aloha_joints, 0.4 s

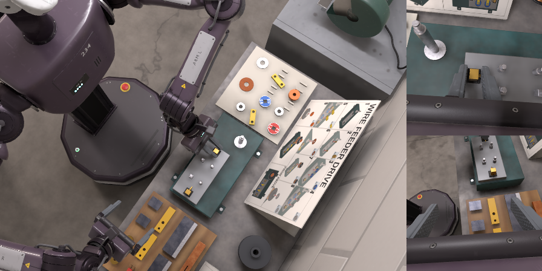R joints 57 78 -50 107 -72 35 -142, 446 -244 203, 5 72 -69, 100 -7 0, 110. L joints 99 23 -117 113 -63 -42 -3, 515 65 83, 64 0 -76, 0 -100 0, 21. Torso joints 724. Base. Camera 633 -167 1401, -13 18 -97, 82 57 0
[1.732, 0.401, -2.049, 1.976, -1.099, -0.725, -0.046, 0.19, 0.995, 1.369, -0.876, 1.865, -1.259, 0.606, -2.479, 1.00, 0.724, 0.000, 0.000, 0.000]

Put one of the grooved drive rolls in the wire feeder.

[1.793, 0.460, -2.003, 2.034, -1.165, -0.675, -0.017, 0.47, 0.995, 1.369, -0.876, 1.867, -1.258, 0.605, -2.478, 1.00, 0.724, 0.000, 0.000, 0.000]
